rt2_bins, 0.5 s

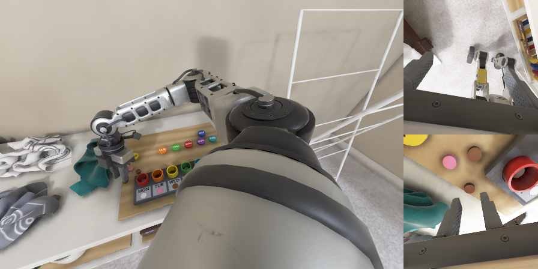R 440 -187 54, -2 26 -97, -100 -8 0, 30. L 362 269 305, 0 0 -100, 0 -100 0, 110. Base. Head -66 43. Camera 74 -76 492, 30 -67 -68, -91 -41 0

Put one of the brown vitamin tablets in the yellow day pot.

0 128 128 112 128 129 127 186 128 128 128 128 128 128 0 128 128 128 128 128
